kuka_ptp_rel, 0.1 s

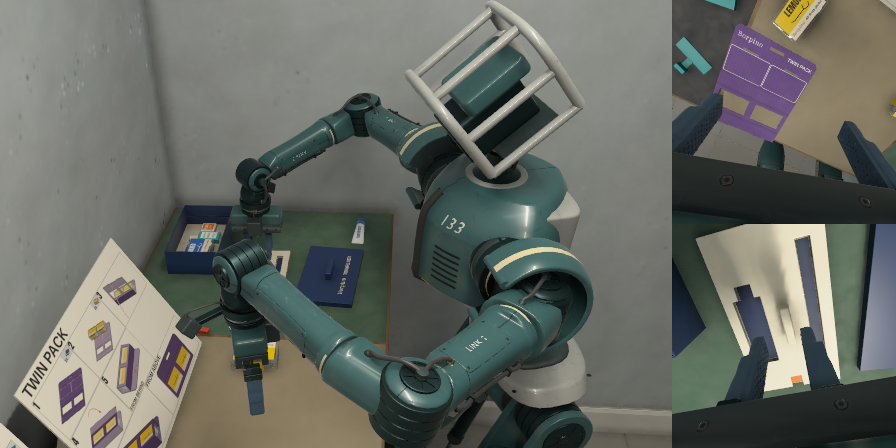R joints 77 78 -90 103 -96 77 129, 405 -421 71, 1 0 -100, -97 24 -1, 32. L joints 100 41 -85 98 -81 100 -122, 467 178 257, 0 0 -100, 0 -100 0, 110. Torso joints 390. Base. Camera 489 1021 1061, -15 -83 -54, -98 19 -2

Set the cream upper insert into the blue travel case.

R: PTP_REL {A1 -0.48, A2 -0.06, A3 -0.20, A4 -0.01, A5 -0.28, A6 -0.63, A7 0.14}
